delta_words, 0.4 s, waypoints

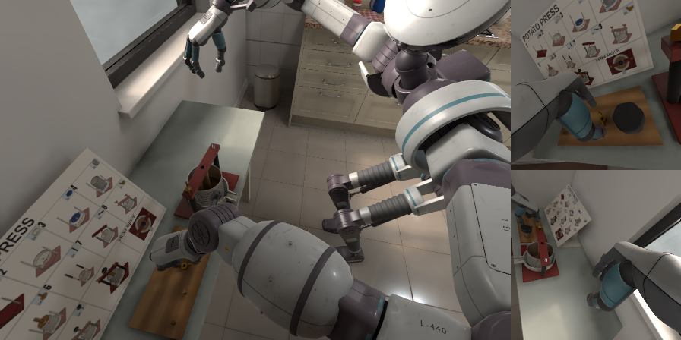R -143 390 750, 0 100 -1, -87 0 -50, 41, tips 21 27 153, 30 89 154, 6 89 154. L -187 656 218, 0 100 0, 99 0 14, 31, tips 22 -22 153, 22 -94 155, 8 -54 93. Base. Camera 715, 2 77 64, 100 -2 0

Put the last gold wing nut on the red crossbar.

R open 1t500500500i500500500m500500500 L down 26 near 1 tipaway 0 close 1t500500500i500500500m500500499 B500500500
